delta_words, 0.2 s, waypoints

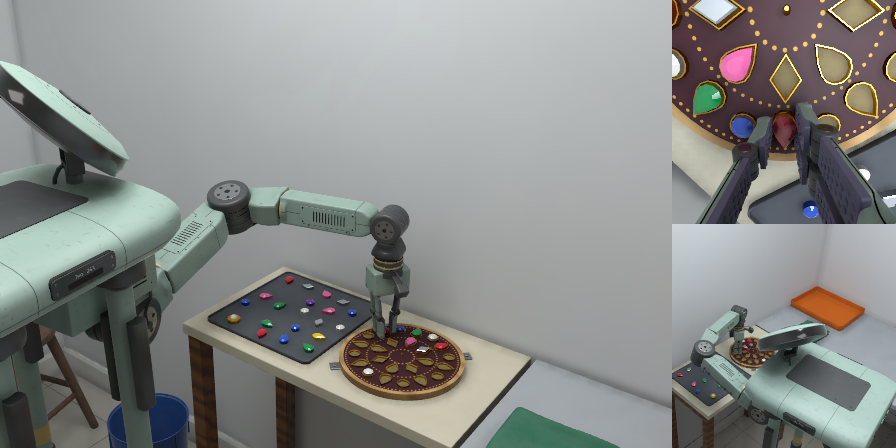R 125 876 1426, 1 100 0, -94 1 -34, 20. Base. Camera 913, 1 41 91, 100 -2 0

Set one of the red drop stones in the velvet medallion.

R down 1 tipaway 0 open 14
